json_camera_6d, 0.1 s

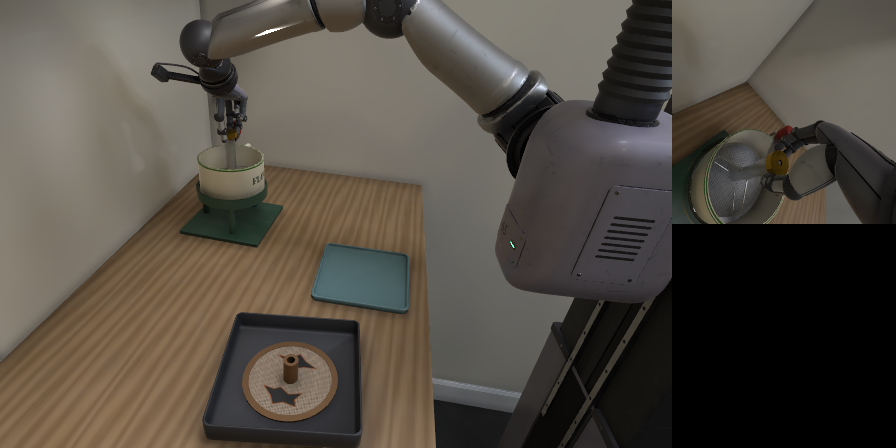R -210 -179 832, -7 85 52, 20 -50 84, 30, tips 12 17 104, 20 60 106, 5 60 105, -8 36 47. Base. Camera 1359, 7 -85 -52
{"arm": {"position": [-0.210, -0.179, 0.832], "rotation": [-0.977, -0.161, 0.137, 0.201, -0.499, 0.843], "gripper": 0.030, "thumb": [0.012, 0.017, 0.104], "index": [0.020, 0.060, 0.106], "middle": [0.005, 0.060, 0.105], "ring": [-0.008, 0.036, 0.047]}, "base": [0.000, 0.000, 0.000]}

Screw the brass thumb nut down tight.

{"arm": {"position": [-0.210, -0.180, 0.832], "rotation": [-0.932, 0.135, -0.338, -0.358, -0.508, 0.783], "gripper": 0.034, "thumb": [0.013, 0.017, 0.104], "index": [0.020, 0.061, 0.106], "middle": [0.005, 0.063, 0.105], "ring": [-0.008, 0.035, 0.049]}, "base": [0.000, 0.000, 0.000]}
